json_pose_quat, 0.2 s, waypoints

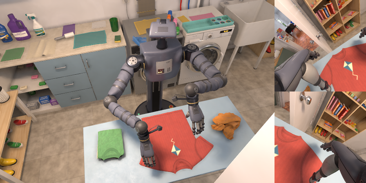R 666 -256 95, -5 13 -99, 100 -8 -6, 96, tips 15 -12 123, 21 106 124, 4 106 125, -13 107 122, -28 104 102. L 611 2 261, 0 0 -100, -100 0 0, 96, tips 15 12 123, 21 -106 124, 4 -106 125, -13 -107 122, -28 -104 102. Base. Camera 1116 -384 1237, -65 11 -75, 23 97 -6
{"right": {"position": [0.666, -0.256, 0.095], "rotation": [0.064, -0.734, -0.676, -0.027], "gripper": 0.096, "thumb": [0.015, -0.012, 0.123], "index": [0.021, 0.106, 0.124], "middle": [0.004, 0.106, 0.125], "ring": [-0.013, 0.107, 0.122], "little": [-0.028, 0.104, 0.102]}, "left": {"position": [0.611, 0.002, 0.261], "rotation": [0.000, -0.707, 0.707, 0.000], "gripper": 0.096, "thumb": [0.015, 0.012, 0.123], "index": [0.021, -0.106, 0.124], "middle": [0.004, -0.106, 0.125], "ring": [-0.013, -0.107, 0.122], "little": [-0.028, -0.104, 0.102]}, "base": [0.000, 0.000, 0.000]}

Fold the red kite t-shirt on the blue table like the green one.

{"right": {"position": [0.682, -0.225, 0.098], "rotation": [0.025, -0.721, -0.693, -0.008]}, "left": {"position": [0.611, 0.002, 0.260]}}
